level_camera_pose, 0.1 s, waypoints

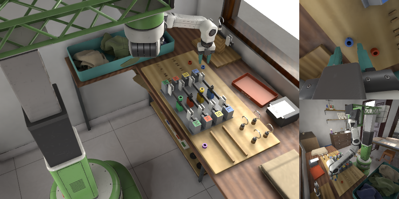R 303 1151 1326, 0 100 0, -100 0 -7, 38. Base. Camera 1223, -1 75 66, 100 2 0
R576788582500600500400500493038 B500500500

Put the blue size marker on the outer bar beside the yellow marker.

R576791581500600499400500494033
